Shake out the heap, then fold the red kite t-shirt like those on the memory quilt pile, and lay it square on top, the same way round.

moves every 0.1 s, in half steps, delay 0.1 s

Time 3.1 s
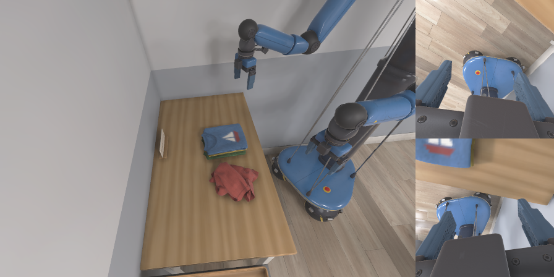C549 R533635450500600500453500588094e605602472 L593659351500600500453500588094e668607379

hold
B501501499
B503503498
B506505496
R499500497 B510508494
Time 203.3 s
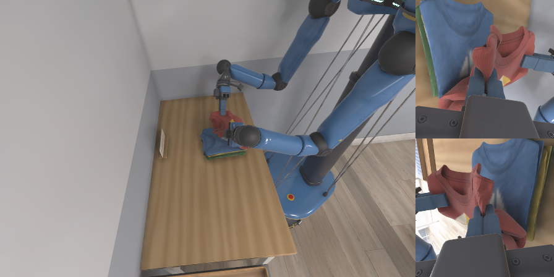C549 R506665428492567426472570566005e585654479 L510665399473567569509430571008e600655370

hold
R500500500
hold
hold
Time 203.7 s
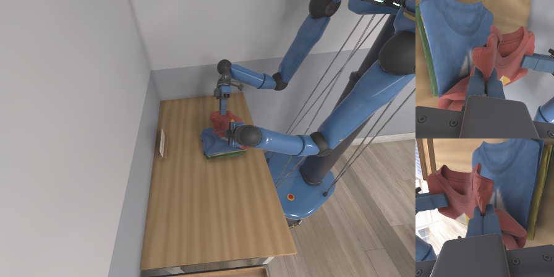C549 R507665428492567426472570566005e586655479 L511665399473567569509430571008e600655371

hold
R500500500 L500502500
R488510498501500496500 L488510498501500496500
R476520496501500492500 L476520496499500492500
R472526495501500492500 L473524493500500490500
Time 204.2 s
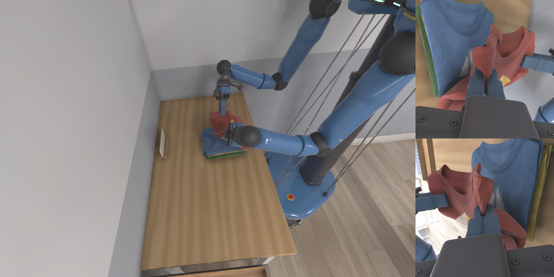C549 R506666428493567426473570566005e584654479 L510666399473567569509430571008e599655370

R472526495501500492500 L475526494502500490500
R476524496502502490500 L477524494502498490500
R480522499501502492500 L478522496499498492500
R482524499501500492500 L480522497499500492500
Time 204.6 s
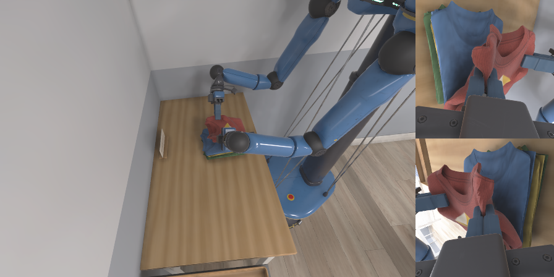C549 R500671427497568427478571567005e578652478 L504672397478568570503429571008e593653369

R480524497501500492500 L483524495501500492500
R480524497501500492500 L481526495501500494500
R482524497501500492500 L483526495501498494500
R486522498501500494500 L487522496501498492500
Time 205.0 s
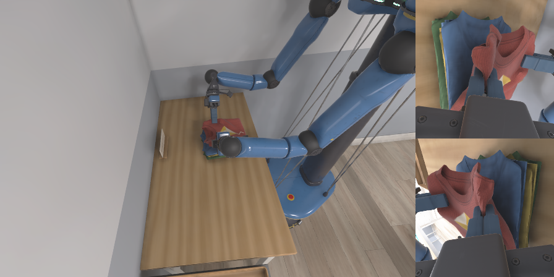C549 R496677426502569428482571568005e573649477 L500677397483569570499429570008e587650368

R488520498501500494500 L490520496501500492500
R490518498501500494500 L490518496501500494500
R492518499501500496500 L490516498
R494518499501500496500 L492516499498500498500
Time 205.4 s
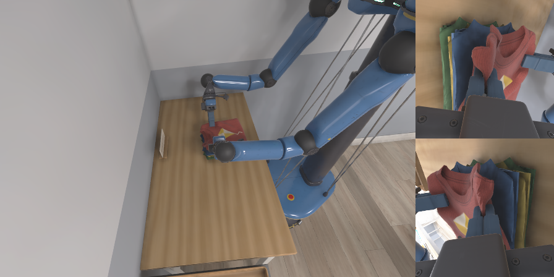C549 R493682426505569428485572568005e569647477 L497682396486569571495428569008e583648368

R494514499 L494514499499500496500
R494512499500502498500 L496512497
R496512499501502496500 L498512498500498498500
L498508500
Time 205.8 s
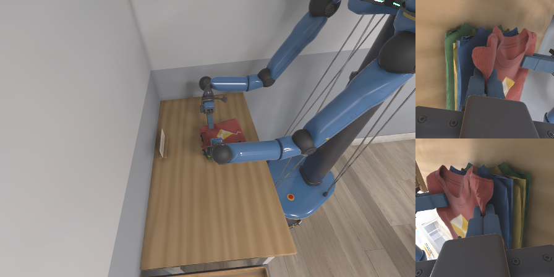C549 R491685425507569428487572568005e567646477 L495685396488570571494428570008e581647367

hold
hold
hold
hold
hold
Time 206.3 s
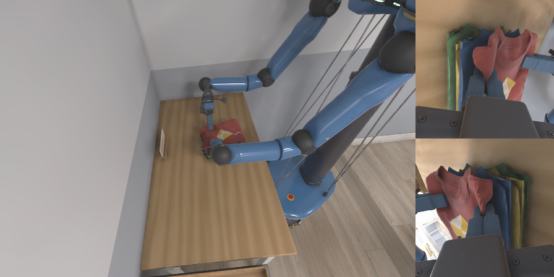C549 R491686425507569428488572568005e566646476 L495686395487570571493428569008e581647367

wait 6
R500500500500500500510 L500500500500500500510
R500500502500500500515 L500500500500500500514
R500498502 L500498500
L500498500500500498500
R497502504 L500502498
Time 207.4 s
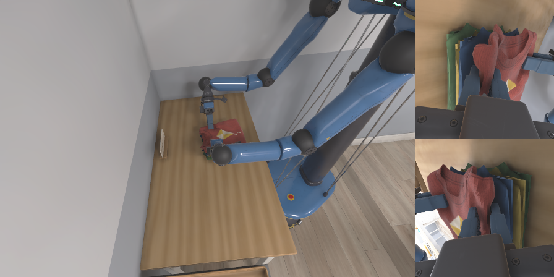C549 R491685425507569428488572568020e566646477 L495685395487570571493428569022e581647367

R497502506502498500500 L499500496
R499502508 L500500490
R498500512504500501500 L500500486
R497502516 L503500484
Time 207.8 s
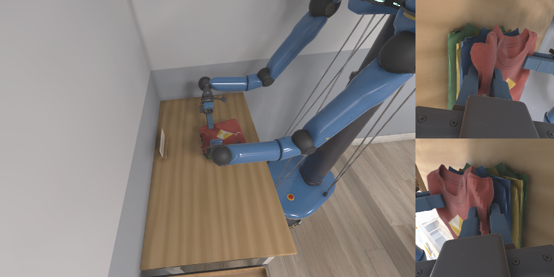C549 R491686426508569428488572568019e566645477 L495685394488569571492428569022e581647367

R497502518504500501500 L503500480
R496502522506500501500 L502500476
R496500524 L502500476
R496500524504500501500 L502498476
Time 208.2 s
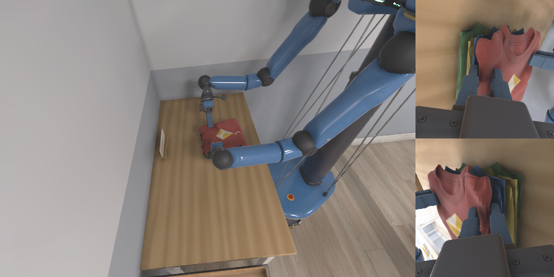C549 R490686430507572431488570571019e566645478 L496686390488569571492428569022e581647365

R496500524506500501500 L502498476
R496500524 L502498476
R498500524504500503506 L504498476500500500505
R498496524506500501500 L504496478496500501500
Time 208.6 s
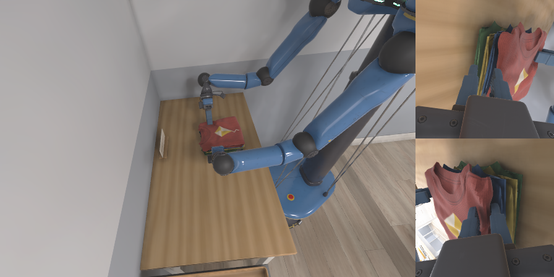C549 R490686435507574433488568573019e565645479 L496685385488570571492428569022e581646363

R500492522508500501511 L504490478490500500509
R500482520508500501500 L505484481488500498500
R502474521506500501513 L507476481488500498505
R502468521506500501500 L510470479488500498500
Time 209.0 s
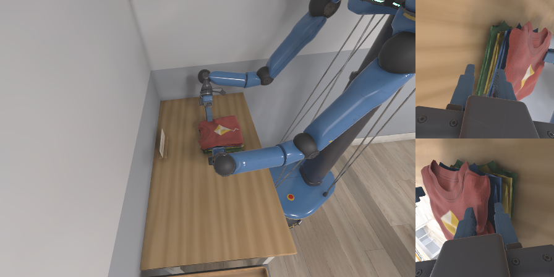C549 R490684440506577436487564576031e566645480 L497683380488573567492432573031e581647362

R504464521506500501505 L512466480488500498504
R506460521508500501500 L511462482490500498500
R507462519 L509462483490500498500
R504476513504500501500 L506476489
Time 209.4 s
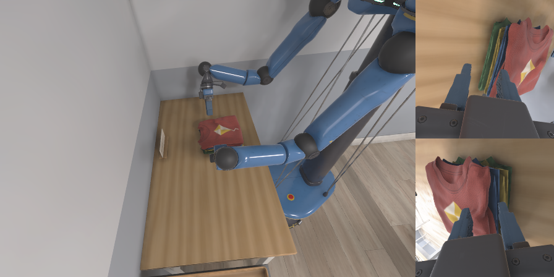C549 R490676444505580440487560579040e566646481 L500676375489579560491439579040e581647362

L503492496498500500500
L500500500
hold
hold
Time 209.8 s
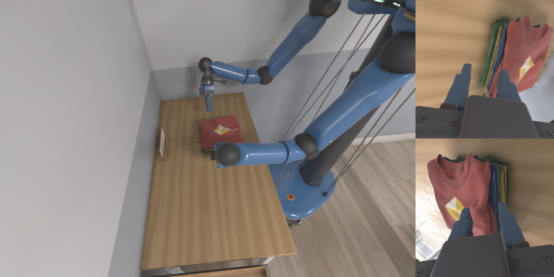C549 R491673446505581442487558580040e565645481 L500673374489581558491441580040e581646362

hold
R503510509502500498460
R505522517504500499500
R505528519506500501500
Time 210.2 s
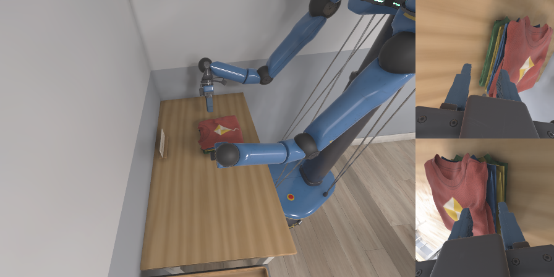C549 R491675447505582443487558581038e565645481 L500673374489581558491441580040e581646362

R505530517506500501500
R506530513506500501500
R505532509506500501500
R503534505506500501500
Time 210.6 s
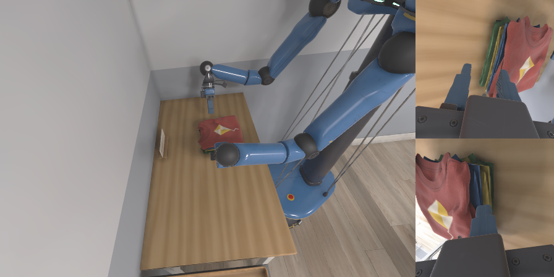C549 R492681450505584446486554583000e568647482 L500673374489581558491441580040e581646362

R504536501506500501500
R504538499506500501500
R505540497506498501500
R505536497506498501500
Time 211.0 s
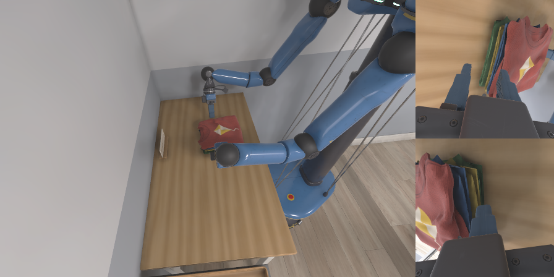C549 R493690451505586450486550585000e570648481 L500673374489581558491441580040e581646362

R503532496506500501500
R503528496
R503524496
R503520496
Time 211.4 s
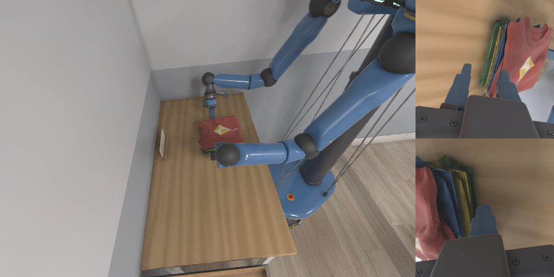C549 R494697450505588453485547587000e571648480 L500673374489581558491441580040e581646362

R501518494
R501516492
R501512494
R501506496
